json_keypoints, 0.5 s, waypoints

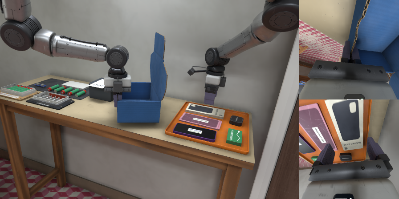R 492 -255 897, 0 0 -100, 100 0 0, 89. L 256 59 896, -1 0 -100, 49 -87 -1, 3. Base. Camera -431 -326 1228, 87 33 -37, 37 -93 5
{"right": {"points": [492.3, -255.2, 1017.1, 437.9, -255.3, 897.1, 546.9, -255.1, 897.2]}, "left": {"points": [257.8, 59.4, 1016.2, 262.0, 49.5, 896.1, 250.8, 69.2, 896.2]}, "base": [0.0, 0.0, 0.000]}

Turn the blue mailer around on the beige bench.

{"right": {"points": [492.6, -255.2, 1017.1, 438.3, -255.2, 897.0, 547.3, -255.0, 897.2]}, "left": {"points": [262.4, 0.4, 1014.6, 271.6, -4.2, 894.6, 253.6, 4.4, 894.5]}}
